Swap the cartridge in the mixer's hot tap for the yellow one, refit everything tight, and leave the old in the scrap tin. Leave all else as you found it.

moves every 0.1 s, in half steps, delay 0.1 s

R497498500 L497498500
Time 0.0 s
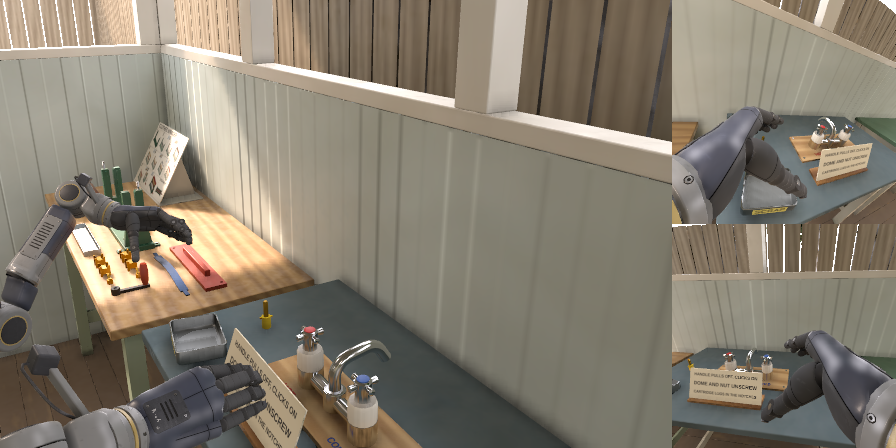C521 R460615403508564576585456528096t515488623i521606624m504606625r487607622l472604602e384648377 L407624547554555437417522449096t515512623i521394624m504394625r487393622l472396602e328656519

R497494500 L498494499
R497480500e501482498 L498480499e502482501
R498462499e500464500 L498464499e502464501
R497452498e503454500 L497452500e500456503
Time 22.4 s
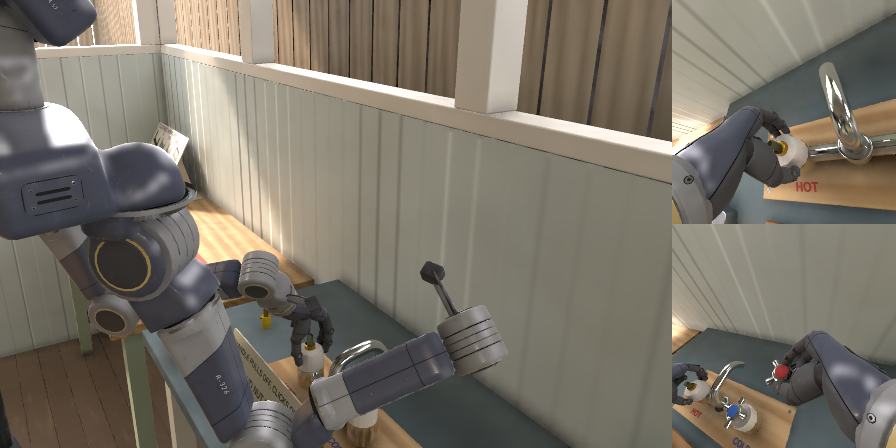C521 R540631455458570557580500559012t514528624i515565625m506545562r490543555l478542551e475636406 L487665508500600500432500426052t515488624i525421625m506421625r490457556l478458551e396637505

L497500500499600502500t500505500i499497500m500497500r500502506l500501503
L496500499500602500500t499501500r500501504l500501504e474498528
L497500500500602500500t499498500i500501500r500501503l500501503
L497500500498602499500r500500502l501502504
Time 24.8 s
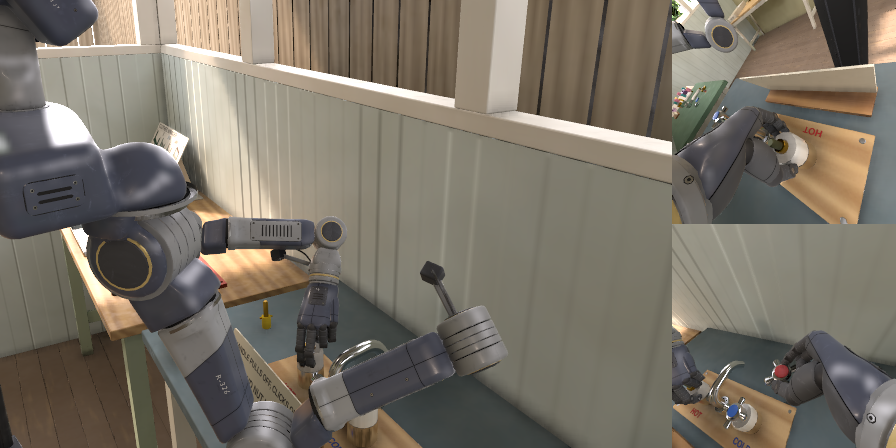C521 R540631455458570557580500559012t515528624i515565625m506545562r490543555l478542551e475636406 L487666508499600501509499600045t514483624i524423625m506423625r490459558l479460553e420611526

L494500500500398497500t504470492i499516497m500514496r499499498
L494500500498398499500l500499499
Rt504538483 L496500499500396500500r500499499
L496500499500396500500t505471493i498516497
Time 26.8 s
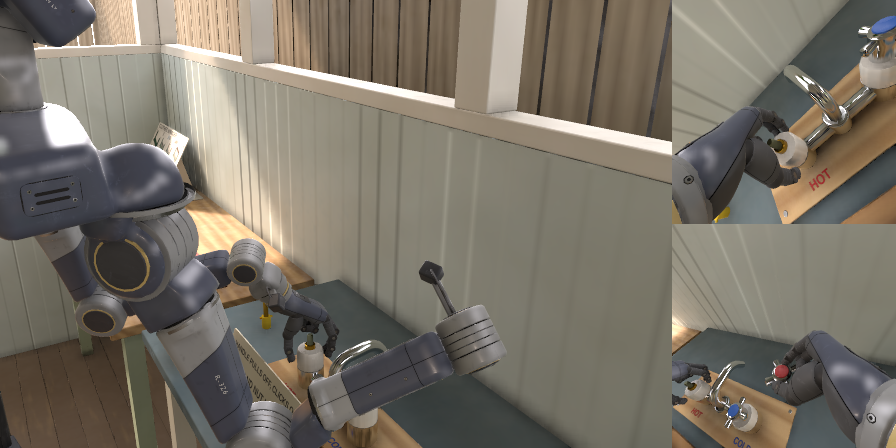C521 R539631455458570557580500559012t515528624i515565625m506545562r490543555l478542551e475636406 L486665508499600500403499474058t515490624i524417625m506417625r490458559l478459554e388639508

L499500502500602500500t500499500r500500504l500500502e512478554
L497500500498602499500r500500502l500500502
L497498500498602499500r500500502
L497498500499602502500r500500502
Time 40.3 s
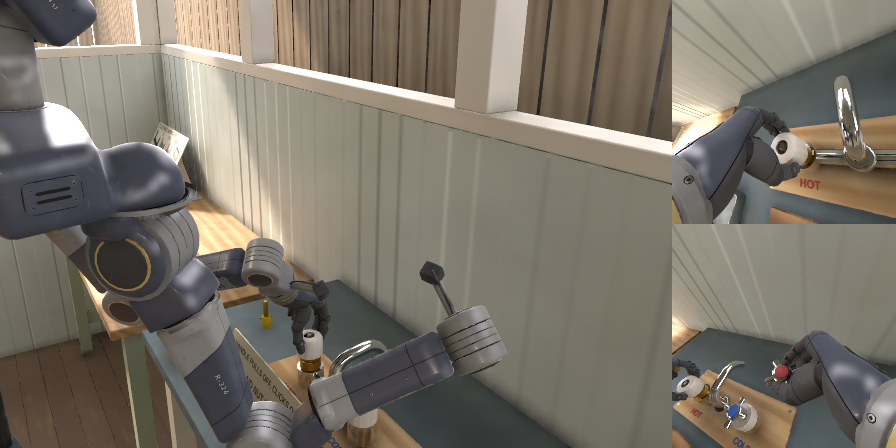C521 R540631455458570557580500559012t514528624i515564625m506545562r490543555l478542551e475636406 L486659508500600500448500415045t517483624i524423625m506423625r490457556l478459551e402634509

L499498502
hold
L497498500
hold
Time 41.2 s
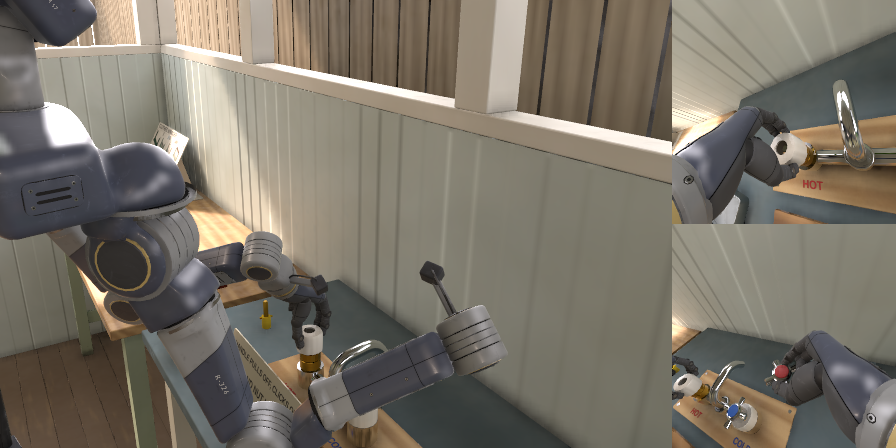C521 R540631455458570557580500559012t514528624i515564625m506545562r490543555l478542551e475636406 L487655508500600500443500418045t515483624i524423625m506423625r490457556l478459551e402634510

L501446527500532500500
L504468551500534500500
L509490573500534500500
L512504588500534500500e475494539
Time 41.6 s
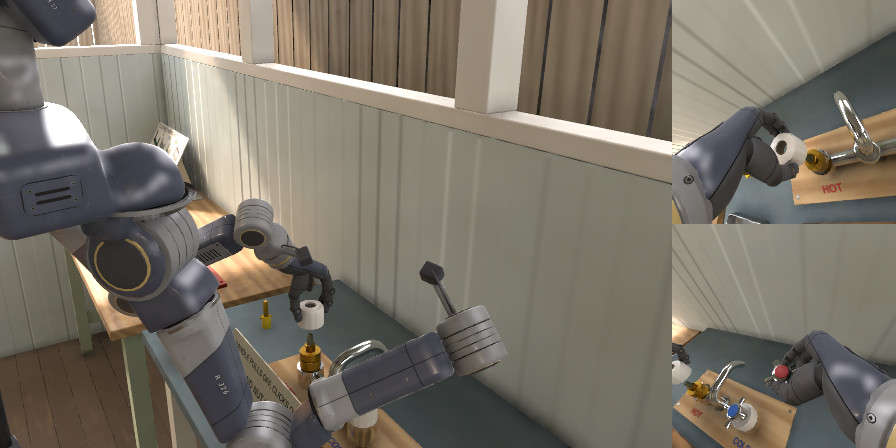C521 R540631455458570557580500559012t514528624i515564625m506545562r490543555l478542551e475636406 L487644514500600500425500434045t515483624i524423625m506423625r490457556l478459551e402632515

L511510596498536499500
L511512596498536499500
L511514593501534498500
L510518587501534498500
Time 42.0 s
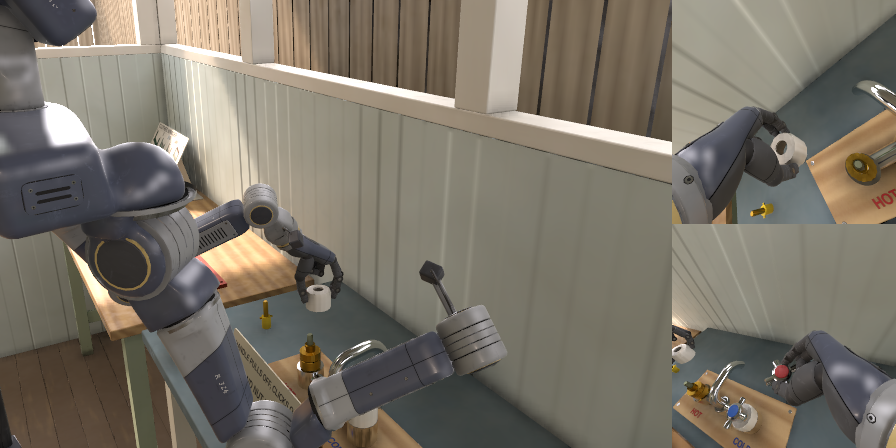C521 R540631456458570557580500559012t514528624i515564625m506545562r490543555l478542551e475636406 L491646534499600500410499457045t515483624i524423625m506423625r490457556l478459551e397630523

L508528575501534498500
L506542558501534498500
L503560539500534500500
L500574521500534500500
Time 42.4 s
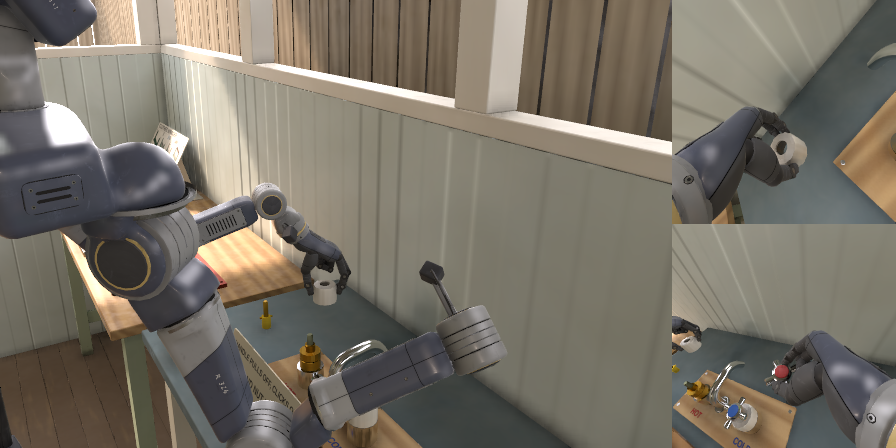C521 R540631455458570557580500559012t514528624i515564625m506545562r490543555l478542551e475636406 L493653551500600500402500482045t514483624i524423625m506423625r490457556l478459551e396626529

L498582509501534498500
L496580502501530498500t503471493m500514497
L496562499501522498500
L497542500500514500500
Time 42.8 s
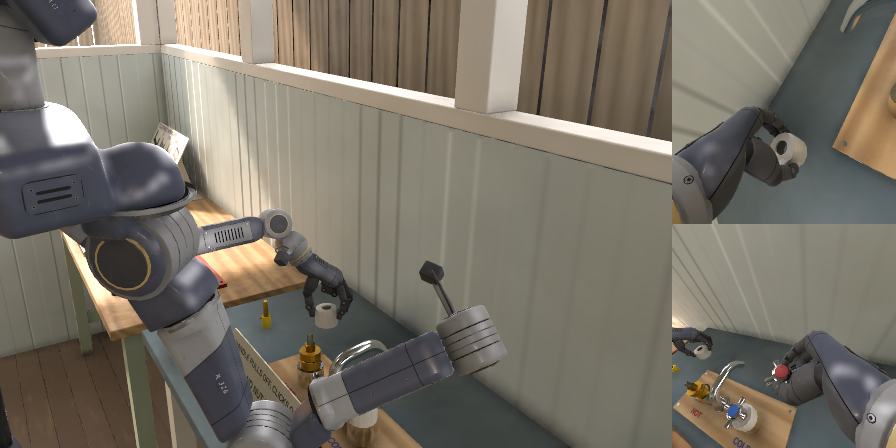C521 R540631455458570557580500559012t514528624i515564625m506545562r490543555l478542551e475636406 L494670554500600500400500506045t515483624i524423625m506423625r490457556l478459551e397626530

L498528499
L497520497t501478495i499512498m501511497
L496510499t500493499i500504499m500504499
L497502500t500501500i500499500m500499500
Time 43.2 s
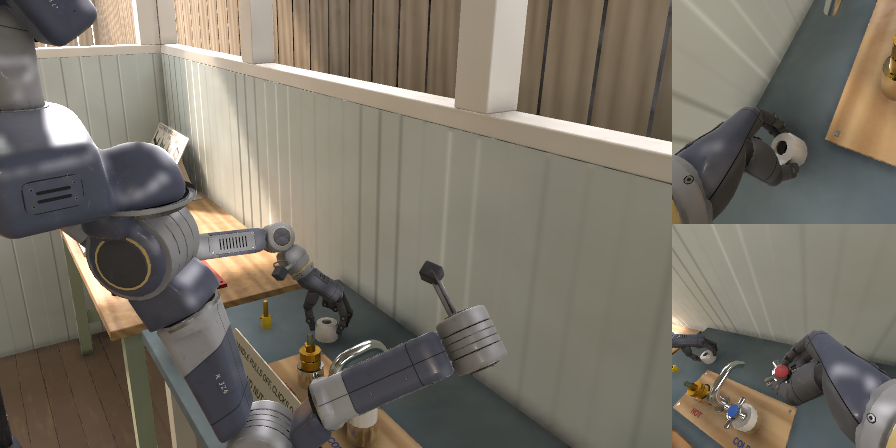C521 R540631456458570557580500559012t514528624i515564625m506545562r490543555l478542551e475636406 L494678554499600500401499513045t515483624i524423625m506423625r490457556l478459551e398626529

Lt500502500i500498500m500498500
Lt500502500i499496500m500496500
Lt500503500i500496500m500496500
Lt500510500i500491500m500491500r500502504l500500503
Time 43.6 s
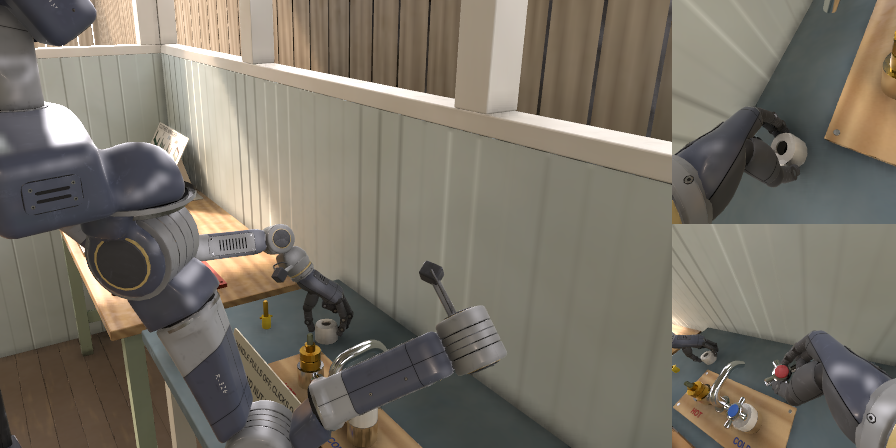C521 R540631455458570557580500559012t514528624i515564625m506545562r490543555l478542551e475636406 L494679554500600500401500513051t515486624i524421625m506420625r490457556l478459551e398626529

Lt500508500i500494500m500494500r500501503l500501503
Lt500504500r500502506l501502506
Lm501499500r500501504l500501503
Lr500500504l500500503
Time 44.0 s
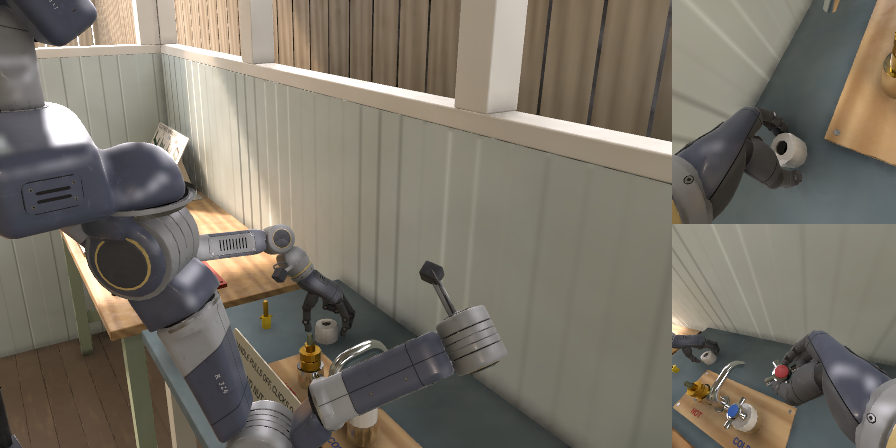C521 R540631455458570557580500559012t514528624i515564625m506545562r490543555l478542551e475636406 L494679554500600500401500513066t515494624i524413625m506413625r490458560l478460554e398626529

Lr500500502l500500502
Lr500500502
Lr500500502l501500501
Lr500500502l501500501
L497494497501502498500r500501501
L497476497501508498500r500501501l500501501
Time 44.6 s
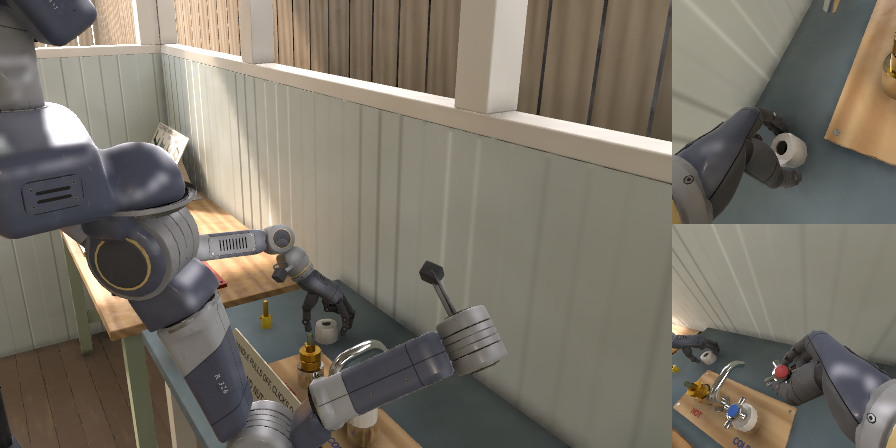C521 R540631455458570557580500559012t514528624i515564625m506545562r490543555l478542551e475636406 L494679554499600500401499513066t515494624i524413625m507413625r490459565l479460558e398626529

L497456500500514500500
L497430500500522500500
L497414495500530500500t500496500i500505500m500504500e514466533
L494412482500532500500t500495500m500505500
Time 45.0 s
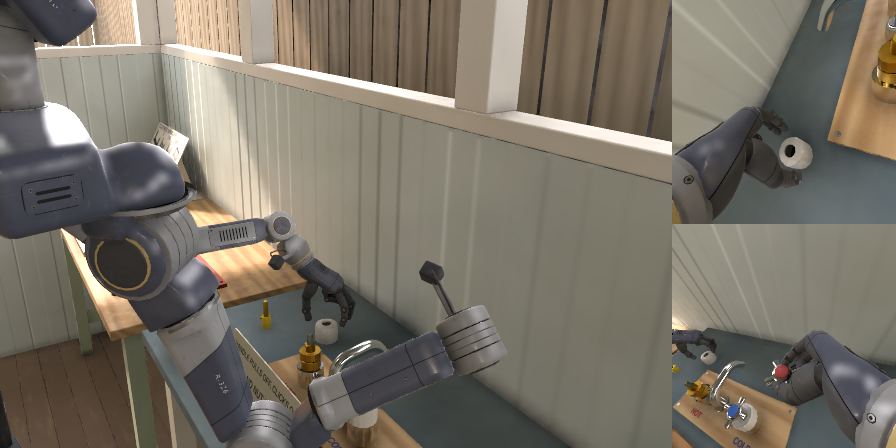C521 R540631455458570557580500559012t514528624i515564625m506545562r490543555l478542551e475636406 L494669554500600501403500523066t515494624i524413625m507413625r490460566l478461559e399624532

L493422465499534502500t500495500i500505500m500505500
L488440443499534502500t500495500
L486454423498534499500t501483498i499508499m500508498r500500498l501499498
L482468409500534500500t500496500i500503500m500503499r500500499l501500500
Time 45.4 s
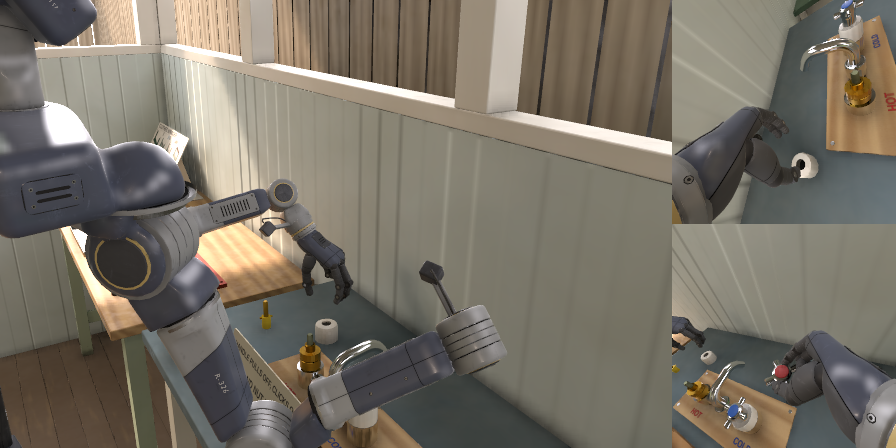C521 R540631456458570557580500559012t514528624i515564625m506545562r490543555l478542551e475636406 L493653547500600501412500547055t515488624i524419625m507418625r490460566l478461559e401619536

L482476404499534502500t500504500i500498500m500499500r500500501l500500501
L483478402499532502500m500496501r500500501l500500501
L483478405500532500500
L484486411500534500500
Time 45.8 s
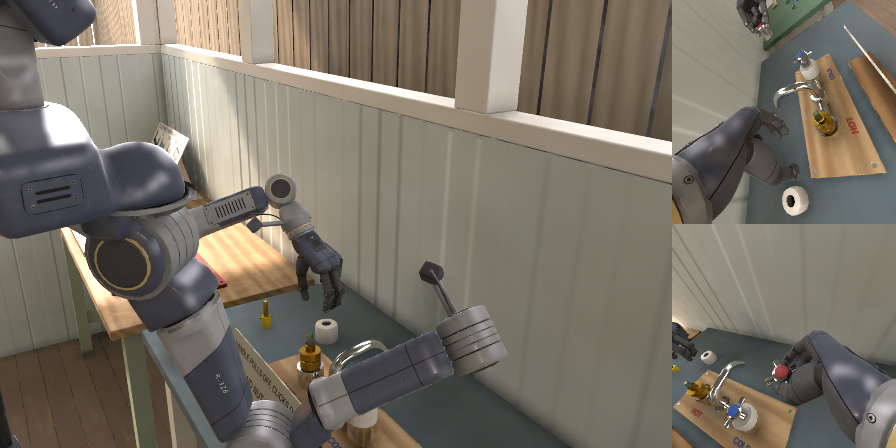C521 R540631455458570557580500559012t514528624i515564625m506545562r490543555l478542551e475636406 L489646526500600501427499568051t515486624i523420625m507420625r490460566l479461560e402621533

L485496422499534502500e514498493
L488518448497534500500e513496497
L492540475498534499500
L496554492500532500500
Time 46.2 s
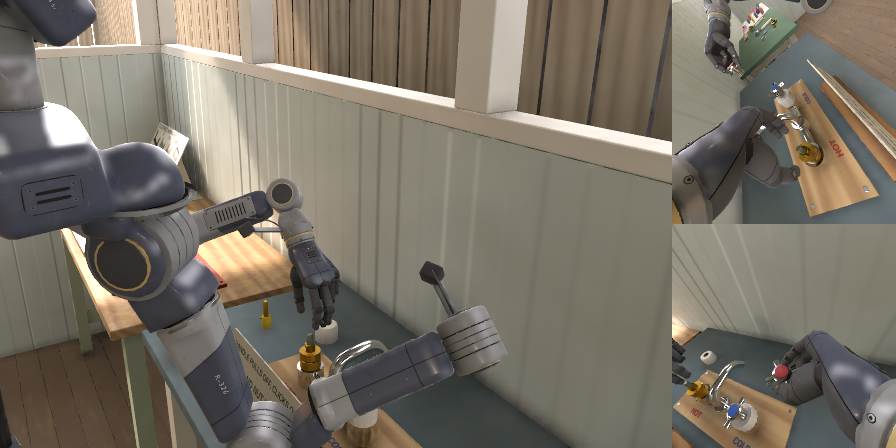C521 R540631455458570557580500559012t514528624i515564625m506545562r490543555l478542551e475636406 L487646509500600501448499585054t515487624i523419625m507419625r490460566l479461559e404621531

L497556497500530500500
L497546500500524500500
L496536502500518500500
L497528500500510500500
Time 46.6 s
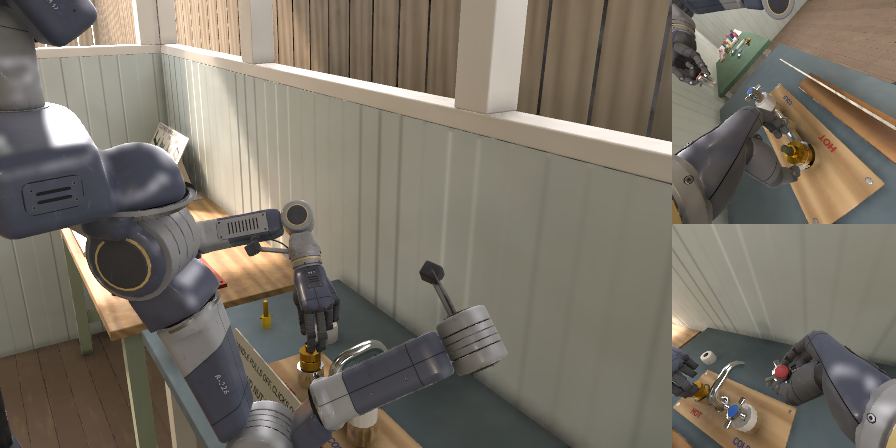C521 R540631456458570557580500559012t514528624i515564625m506545562r490543555l478542551e475636406 L487658508500600501468499595054t515487624i523419625m507419625r490460566l479461559e407621529

L497520500
L496510499
hold
hold
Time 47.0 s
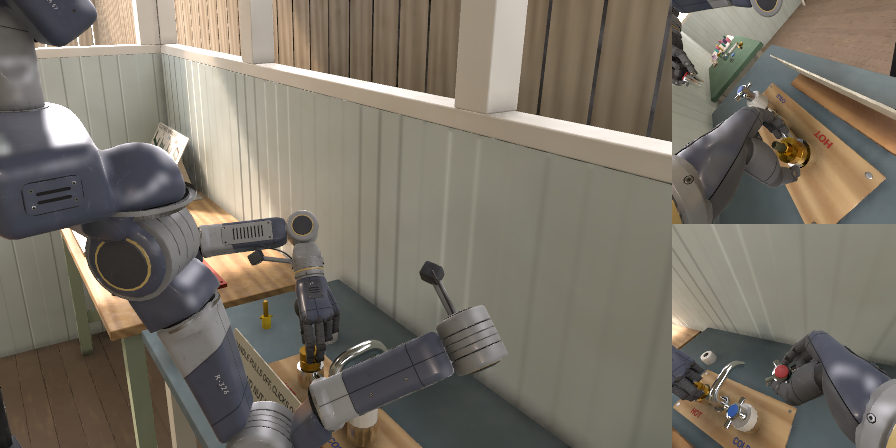C521 R540631455458570557580500559012t514528624i515564625m506545562r490543555l478542551e475636406 L486663508500600500472500596054t515487624i523419625m507419625r490460566l479461559e407621529

Lt500495500i500504500m500504500
Lt500487500i500512500m500512500
Li500512500m500512500
Lt500489500i500512500m500512500
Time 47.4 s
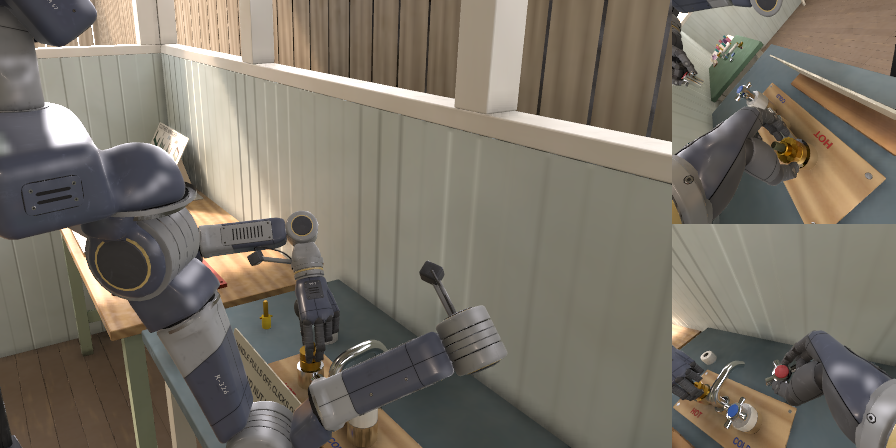C521 R540631455458570557580500559012t514528624i515564625m506545562r490543555l478542551e475636406 L486663508500600501472499596038t515480624i524427625m507426625r490460566l479461559e407621529

Lt501492498i500503499m500503498
Lt503471490i498512496m499512494r500500497l500500498
Lt505453478i497521492m499521489
Lt506451475i497525491m499524489r500500497l501500497
L497498500t507450474i497528490m499526489r500500497
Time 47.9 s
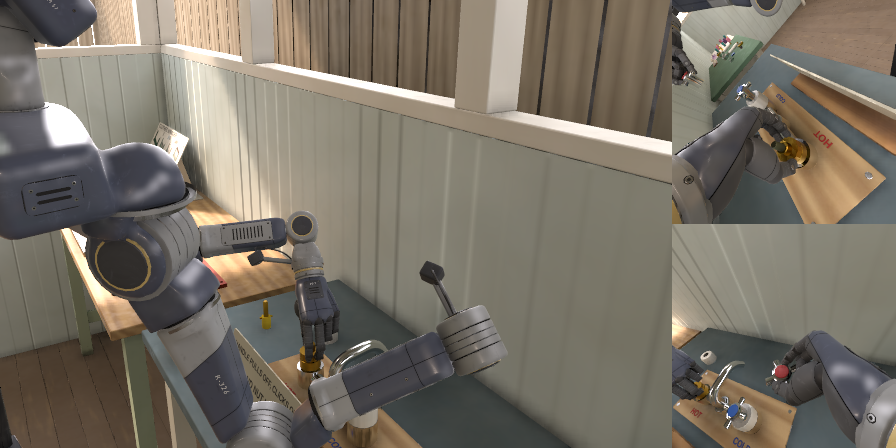C521 R540631456458570557580500559012t514528624i515564625m506545562r490543555l478542551e475636406 L486663508500600501472499596033t515476624i524429625m506429624r490460564l479461558e407621529

Lm499527489r500500497l501499498
Ri508461478 Lr500500497l501499498
Li494526491r500500497l500500498
L498500499t506453475i494525491m504524489l500500498
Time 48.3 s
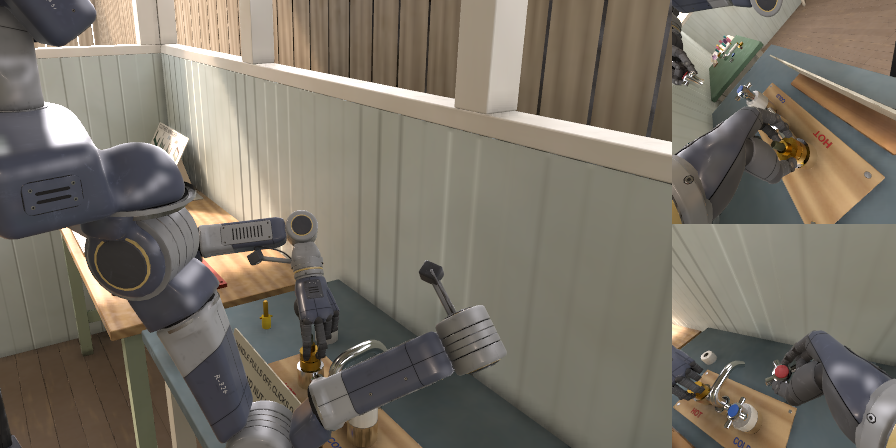C521 R539631455458570557580500560012t514528624i515564625m506545562r490543555l478542551e475636406 L486663508500600500472500596030t516475624i527431625m502430625r490460561l479460555e407621529

L498500499500496500500t504456478i495523492m504522490r500499497l500500498
L498500499500474500500t503457480l500499498
L496502499500446500500t503458481i495523493m501522491
L496502499500422500500t503459482i495522493m501521491r499499499l500499499
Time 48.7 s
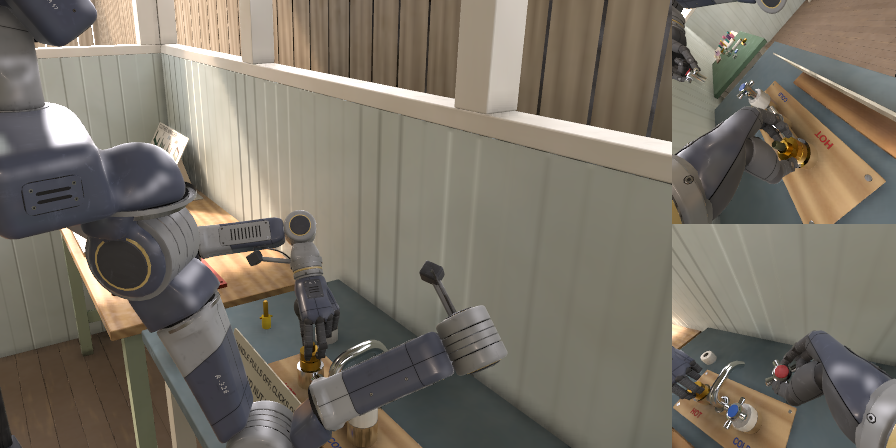C521 R540631456458570557580500559012t514528624i515564625m506545562r490543555l478542551e475636406 L486663508500600500464500593031t516476624i526430625m504430625r490459557l479460552e405623528

L497502500500406500500t504460482l500499499
L498502499500400500500t504461483i495521493r500499499
L500502500500400500500t504462484m501521491r500498499
L499502502501400498500
